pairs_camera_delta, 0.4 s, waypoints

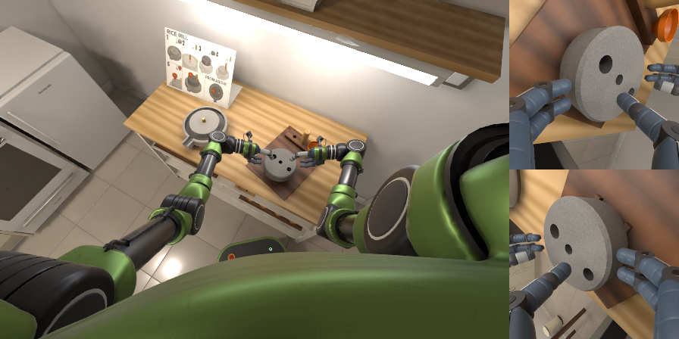R 197 -38 938, -61 22 76, 79 26 56, 50, tips 0 -34 145, 12 33 147, -12 33 146. L 46 -48 943, 62 30 72, 78 -14 -61, 50, tips 0 34 146, 12 -33 146, -12 -33 146. Base. Camera 947, 0 -41 -91

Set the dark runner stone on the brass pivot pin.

R: position x=-12 y=+9 z=+23 rotation rx=+0.0 ry=+0.1 rz=+0.0 grip=-1 thumb thumb_x=+0 thumb_y=+0 thumb_z=+0 index index_x=+0 index_y=+0 index_z=+0 middle middle_x=+0 middle_y=+0 middle_z=+0 | L: position x=+10 y=+10 z=+23 rotation rx=+0.0 ry=-0.1 rz=+0.0 grip=+1 thumb thumb_x=+0 thumb_y=+0 thumb_z=+0 index index_x=+0 index_y=+0 index_z=+0 middle middle_x=+0 middle_y=+0 middle_z=+0 | base forward=+0 left=+0 turn_left=+0.0
